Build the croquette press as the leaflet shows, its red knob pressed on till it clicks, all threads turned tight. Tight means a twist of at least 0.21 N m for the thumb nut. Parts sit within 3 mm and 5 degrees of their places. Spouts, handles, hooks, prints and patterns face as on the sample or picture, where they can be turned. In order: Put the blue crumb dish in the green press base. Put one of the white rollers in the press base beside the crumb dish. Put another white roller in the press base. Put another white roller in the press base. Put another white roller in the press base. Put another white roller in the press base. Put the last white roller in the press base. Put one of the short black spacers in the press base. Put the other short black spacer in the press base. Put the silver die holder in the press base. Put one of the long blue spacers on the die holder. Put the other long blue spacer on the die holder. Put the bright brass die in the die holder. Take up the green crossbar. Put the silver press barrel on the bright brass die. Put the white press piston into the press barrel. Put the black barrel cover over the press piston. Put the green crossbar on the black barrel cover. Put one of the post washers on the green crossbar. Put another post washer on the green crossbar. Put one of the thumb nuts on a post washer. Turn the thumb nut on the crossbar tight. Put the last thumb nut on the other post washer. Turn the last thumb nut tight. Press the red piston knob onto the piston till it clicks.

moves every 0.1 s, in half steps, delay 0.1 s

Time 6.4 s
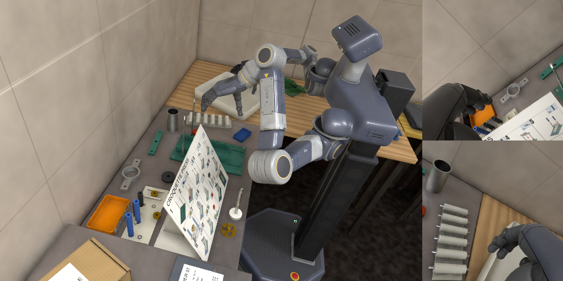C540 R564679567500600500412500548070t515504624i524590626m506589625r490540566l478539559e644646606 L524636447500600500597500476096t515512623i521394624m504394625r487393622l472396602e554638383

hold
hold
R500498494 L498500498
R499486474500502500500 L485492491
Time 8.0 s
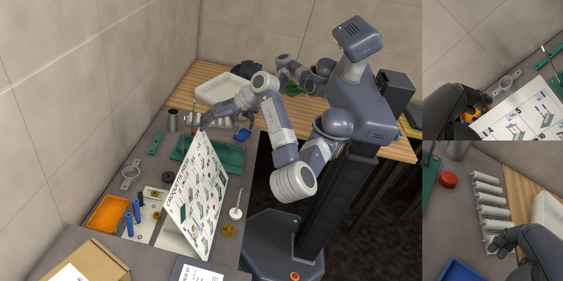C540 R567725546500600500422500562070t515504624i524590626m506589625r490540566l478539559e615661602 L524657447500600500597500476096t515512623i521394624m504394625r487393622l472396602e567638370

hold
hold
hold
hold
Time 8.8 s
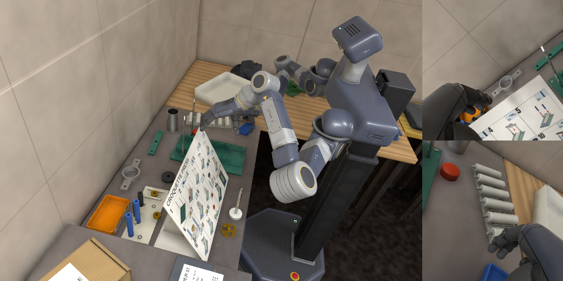C540 R567726547500600500422500563070t515504624i524590626m506589625r490540566l478539559e615662602 L524656447500600500597500476096t515512623i521394624m504394625r487393622l472396602e567638371

hold
R497476516
R494458536
R513472557e581454522
R534498568500500502500e607456518
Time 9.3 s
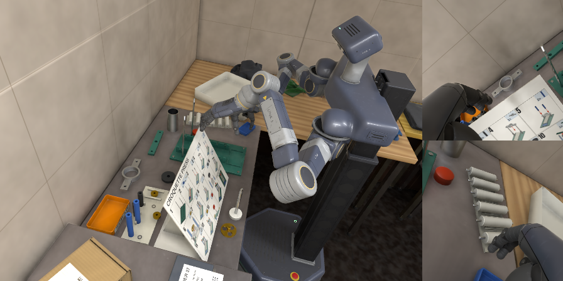C540 R567721552500600500422500563070t515504624i524590626m506589625r490540566l478539559e625655605 L524656447500600500597500476096t515512623i521394624m504394625r487393622l472396602e567638371

R541520550e593478511
R537534524
R522526505
hold
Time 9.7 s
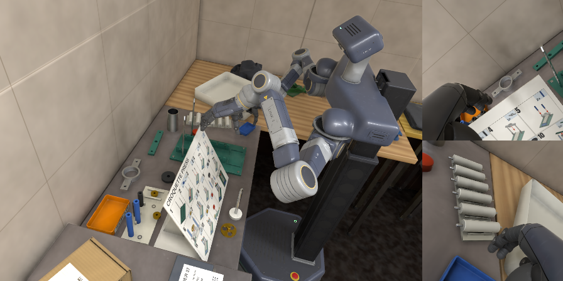C540 R575726561500600500422500563070t515504624i524590626m506589625r490540566l478539559e640653606 L525656447500600500597500476096t515512623i521394624m504394625r487393622l472396602e567638371

hold
hold
hold
hold
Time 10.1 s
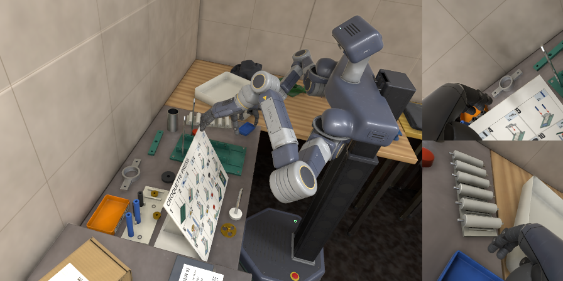C540 R575726561500600500422500563070t515504624i524590626m506589625r490540566l478539559e639654606 L524656447500600500597500476096t515512623i521394624m504394625r487393622l472396602e567638371

R502500500
R502500500
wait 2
R502518500
R504536500
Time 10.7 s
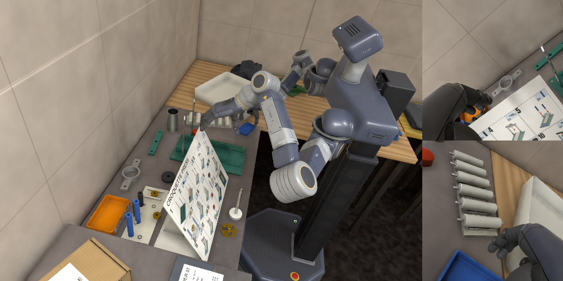C540 R575727561500600500422500563070t515504624i524590626m506589625r490540566l478539559e639655606 L524656447500600500597500476096t515512623i521394624m504394625r487393622l472396602e567638371

R502538500
R502534500
R502528498
R502518498
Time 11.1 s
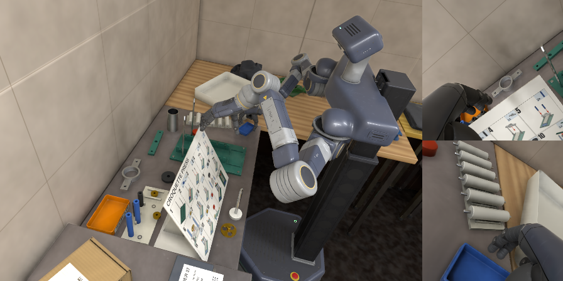C540 R575735561500600500422500563070t515504624i524590626m506589625r490540566l478539559e639660606 L524656447500600500597500476096t515512623i521394624m504394625r487393622l472396602e567638371

R502508500e492498500
Re494494500
R500500500
hold
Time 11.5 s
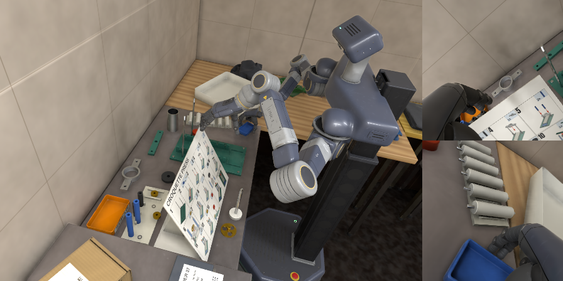C540 R575737561500600500422500563070t515504624i524590626m506589625r490540566l478539559e639660606 L524656447500600500597500476096t515512623i521394624m504394625r487393622l472396602e567638370

Rt500504500i500497500m500496500
Rt500505500i500496500m500495500
Rt500505500m500495500
Rt500504500i500496500m500495500
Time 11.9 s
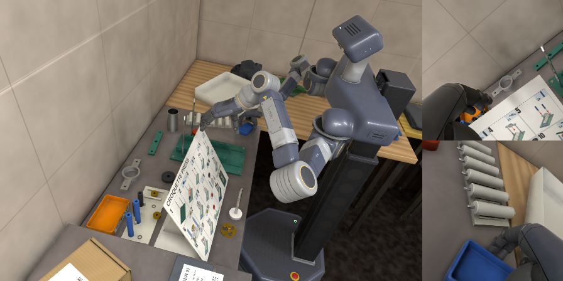C540 R575737561500600500422500563063t515508624i524586626m506585625r490540566l478539559e639661606 L524656447500600500597500476096t515512623i521394624m504394625r487393622l472396602e567638370

Rt500504500i500496500m500495500
Rt500504500i500496500m500495500
Rt500499500i500495500m500499500
Ri500495500
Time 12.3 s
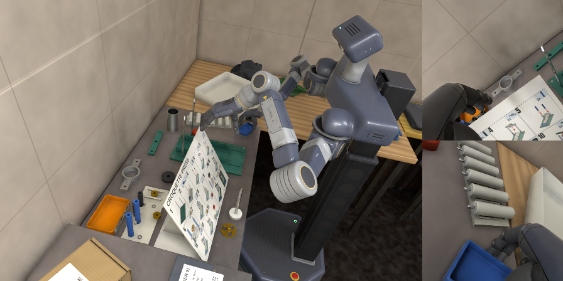C540 R575737561500600500422500563056t515510624i524581626m506581626r490540566l478539559e639661606 L524656447500600500597500476096t515512623i521394624m504394625r487393622l472396602e567638370

Rt500501500i499500500m500499500
Rt500508499i499499499m500497499r500500499
Rt501514499i499496499m500494499r500500497l501501498
Rt501516498i500493499m500493498l501501497
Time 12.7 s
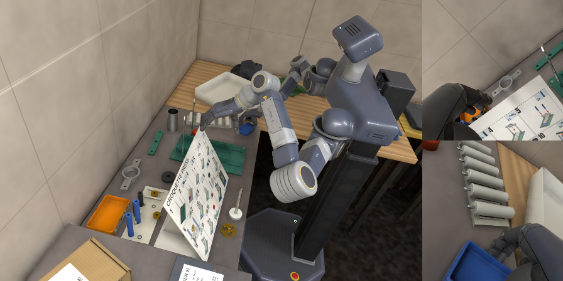C540 R575737561500600500422500563054t515511624i523581625m506580625r490540565l479539559e639661606 L524656447500600500597500476096t515512623i521394624m504394625r487393622l472396602e567638370

R502496500t500514499r500500497
R502488500t500515499i500492500m500491499r500500497l501500498
R502478500r500500497l500500498
R502474498r500500497l500500498
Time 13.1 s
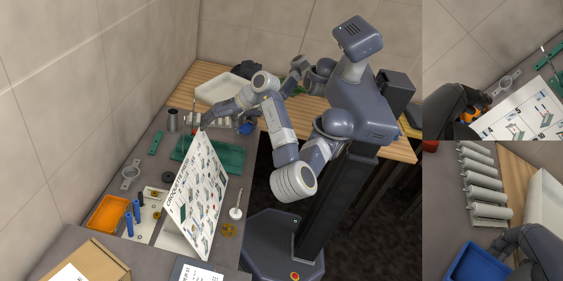C540 R575734561500600500422500563053t515512624i524580626m506580626r490540561l479540555e639659606 L524656447500600500597500476096t515512623i521394624m504394625r487393622l472396602e567638370

R502476498
R502486500t501516498i499493499m500492498r500501497l500501498
hold
hold
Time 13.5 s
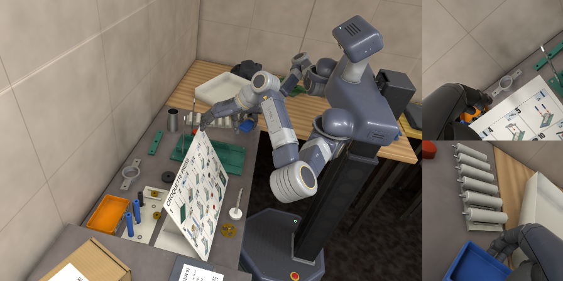C540 R575731561500600500422500563053t515512624i524580625m506580626r490541558l478541553e639657606 L524656447500600500597500476096t515512623i521394624m504394625r487393622l472396602e567638370

R487480483500498500500r500501498l500501498
R470462462500494500500e438502497
R460464436500486500500e405506489
R455474416500480500500r499501499e389518480
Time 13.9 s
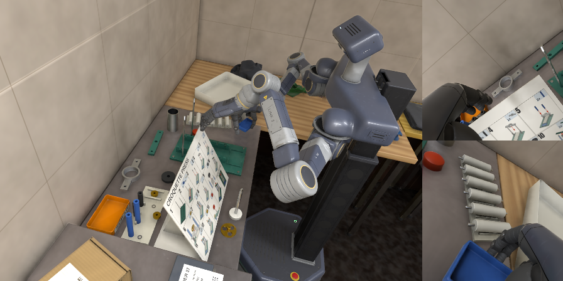C540 R568725551500600500418500557053t515512624i524580625m506580626r490542556l478541551e627658605 L524656447500600500597500476096t515512623i521394624m504394625r487393622l472396602e567638371

R463478406500478500500e384526466
R475476401500478500500e387526456
R482476399500478500500e391522448
R484480399500478500500e396520438
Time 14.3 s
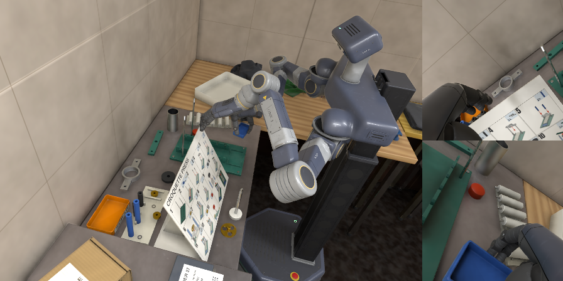C540 R562720529500600500409500542053t515512624i524580625m506580626r490542556l478542551e602663596 L524656447500600500597500476096t515512623i521394624m504394625r487393622l472396602e567638371

R484488399500476502500e406518429
R480498397500476502500e414516425
R477514401500478502500e426516424
R475528409500480500500e444522431
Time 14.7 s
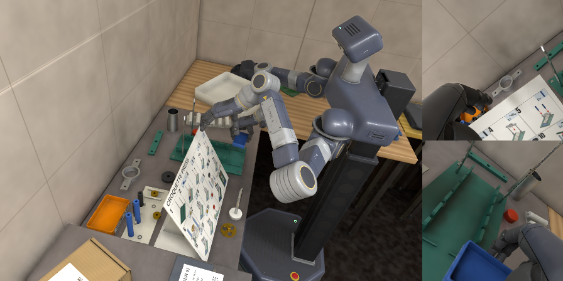C540 R557722507499600501403499526053t515512624i524580625m506580626r490542556l478542551e583667579 L524656446500600500597500476096t515512623i521394624m504394625r487393622l472396602e567638370

R482542435498488500500e467524448
R490548462e486526467
R497532486e497516486
hold
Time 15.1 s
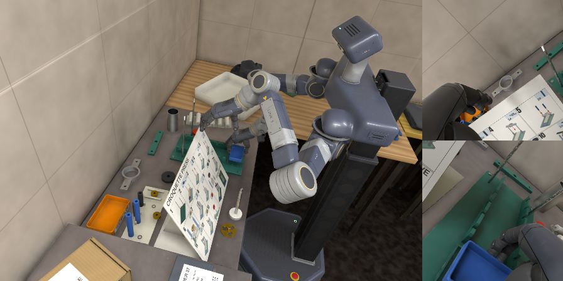C540 R554729499500600500403499523053t515512624i524580625m506580626r490542556l478542551e578672571 L524656446500600500597500476096t515512623i521394624m504394625r487393622l472396602e567638370

hold
R502498502
hold
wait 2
R502508500502498500500
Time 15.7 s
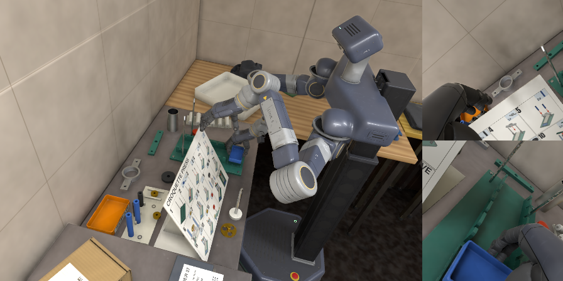C540 R554729499499600500403499523053t515512624i524580625m506580626r490542556l478542551e578672571 L524656446500600500597500476096t515512623i521394624m504394625r487393622l472396602e567638370

R502516500504498500500
R502518500
R502514502
hold
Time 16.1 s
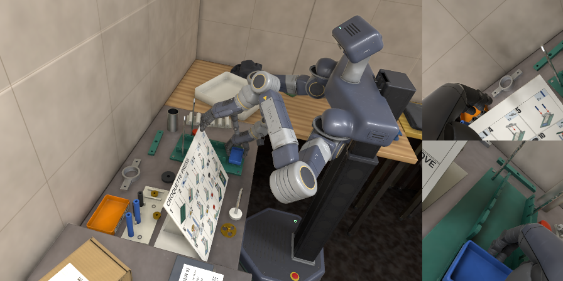C540 R554733499500600502402499522053t515512624i524580625m506580626r490542556l478542551e578673570 L524656446500600500597500476096t515512623i521394624m504394625r487393622l472396602e567638370

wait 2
R502498500t501508500i500497500m500496499
Rt499500500i500499500m500499500
R502498500t500499500i500501500m500501500
R502494500t500498500i500503500m500503500
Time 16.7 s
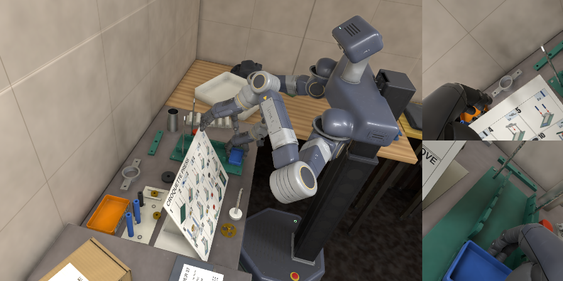C540 R554733499499600502402499522055t515510625i524581626m506580626r490542556l478542551e578674570 L524656446500600500597500476096t515512623i521394624m504394625r487393622l472396602e567638370

R504482502t500497500i500504500m500504500
R504470502t500493500i500508500m500508500r500499502l500499501
R502466502t500495500r501497503l501497503e494482500
R502468500r500499506l501498505
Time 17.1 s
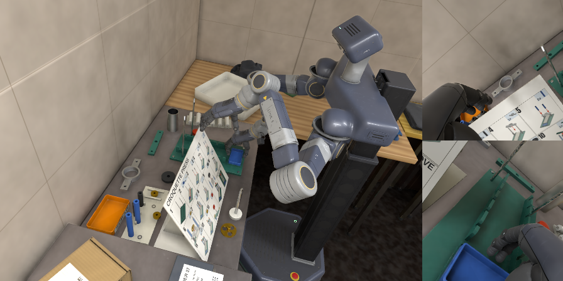C540 R554729499499600502402499522067t515505625i524587626m506587626r490541557l478541552e577671570 L524656446500600500597500476096t515512623i521394624m504394625r487393622l472396602e567638370

R502480500r500500504l500499503
R502492500r500500503l500500502
Rr500500502l500500502
Rr500500502
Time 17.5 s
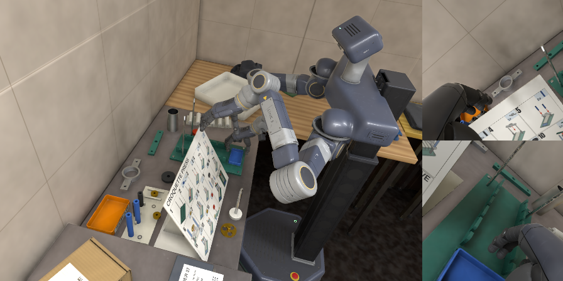C540 R554725499499600502402499522071t515504625i524590626m506589626r490540562l478539556e577670570 L524656446500600500597500476096t515512623i521394624m504394625r487393622l472396602e567638370

R500496504t500504500i500496500m500496500r500500504l501500503
R489476517t500512500i500489500m500488500r500500503
R476456535i500489500m500488500
R459458558498498498500t500511500i500489500m500488500e535460558
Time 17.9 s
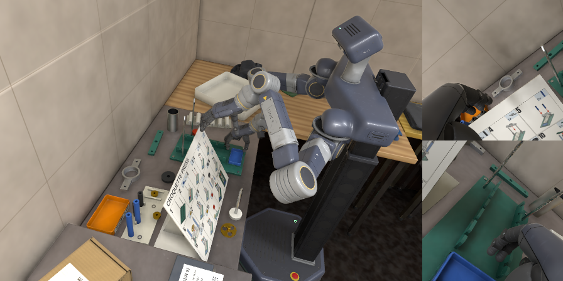C540 R551720503499600502402499522052t515513625i524580626m506579626r490540566l479539559e579667575 L524656446500600500597500476096t515512623i521394624m504394625r487393622l472396602e567638370

R446468575498496496500t500510500i500488500m500489500
R439474585498494494500t500509500i500494500m500494500
R439480587498492494500t500503500i500495500m500496500e561472561
R439486585498492496500t500504500e553474545
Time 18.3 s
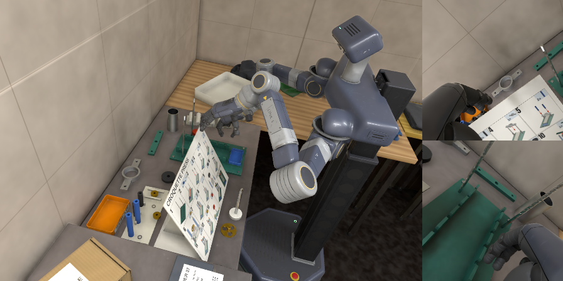C540 R538714520504600500402504517032t515523625i524570626m506570626r490540566l479539559e591660589 L524656447500600500597500476096t515512623i521394624m504394625r487393622l472396602e567638370

R439492585498494496500t500503499i500496499m500497499
R437500586500494494500t500502500i500499500m500499500
R437506586500492494500
R436510584500492494500m500501500e515500509
